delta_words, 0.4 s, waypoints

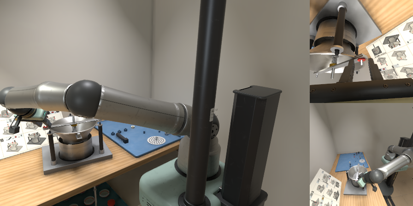R -474 367 847, 6 73 68, -100 0 8, 32. Base. Camera 567, 1 29 96, 100 -2 0

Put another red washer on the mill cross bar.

R right 36 up 44 near 16 tipnear 2 cw 7 tipleft 1 B500500500
